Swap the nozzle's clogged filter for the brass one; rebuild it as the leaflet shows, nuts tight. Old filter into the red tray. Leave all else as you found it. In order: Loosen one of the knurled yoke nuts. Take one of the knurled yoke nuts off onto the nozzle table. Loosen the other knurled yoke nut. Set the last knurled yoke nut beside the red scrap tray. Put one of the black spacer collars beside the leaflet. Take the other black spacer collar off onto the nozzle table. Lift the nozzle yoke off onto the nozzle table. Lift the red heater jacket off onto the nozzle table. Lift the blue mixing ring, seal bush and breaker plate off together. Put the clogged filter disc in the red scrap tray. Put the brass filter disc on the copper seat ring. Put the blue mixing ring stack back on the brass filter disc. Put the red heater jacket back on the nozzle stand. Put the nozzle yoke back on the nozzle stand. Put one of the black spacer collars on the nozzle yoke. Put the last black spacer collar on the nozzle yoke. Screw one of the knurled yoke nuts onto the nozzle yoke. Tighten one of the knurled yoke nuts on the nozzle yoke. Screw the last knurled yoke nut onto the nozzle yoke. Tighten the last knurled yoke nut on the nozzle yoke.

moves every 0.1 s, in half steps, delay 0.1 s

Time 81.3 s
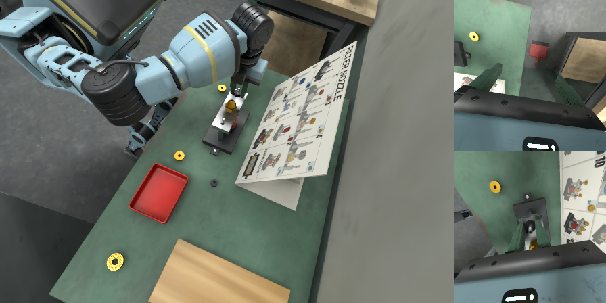C564 R519635366500600500592500462021e455592324 L533617438501600500543500590110e518583511

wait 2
R500486500
R500470500
R500458500
R499458502
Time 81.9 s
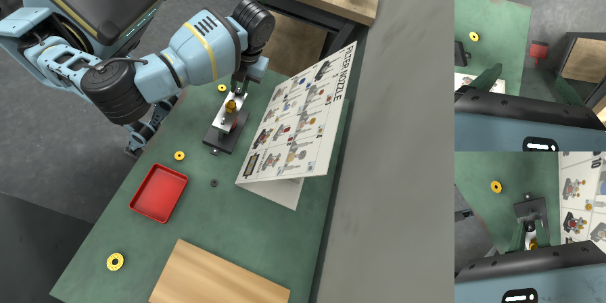C564 R519631366500600500592500462021e455590325 L533617438501600500543500590110e518583511

R506474512
R514494525
R523522542
R531544556
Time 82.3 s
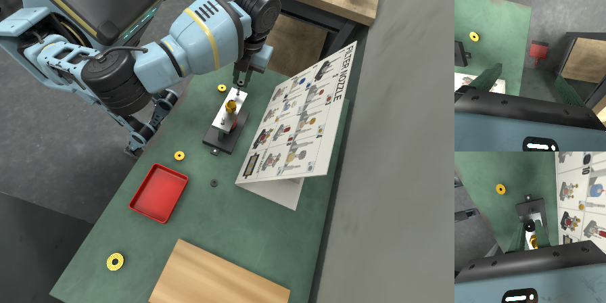C564 R521627370500600500592500462021e458589330 L533617438501600500543500590110e518583511

R533560563
R533568563
R533570560
R530572560
